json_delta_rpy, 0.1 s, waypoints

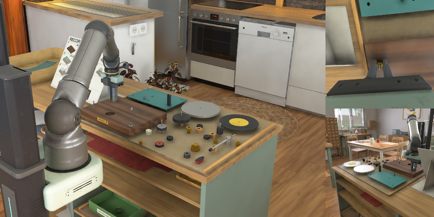R 574 350 62, 0 0 -100, 0 -100 0, 17. Base. Camera -681 -1052 784, 70 60 -38, 66 -75 1

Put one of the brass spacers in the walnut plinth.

{"arm": {"position": {"x": 0.0, "y": 0.0, "z": -0.9}, "rotation": {"roll": -0.2, "pitch": 0.1, "yaw": -0.3}, "grip": 0.27}, "base": {"forward": 0.0, "left": -0.1, "turn_left": 0.0}}
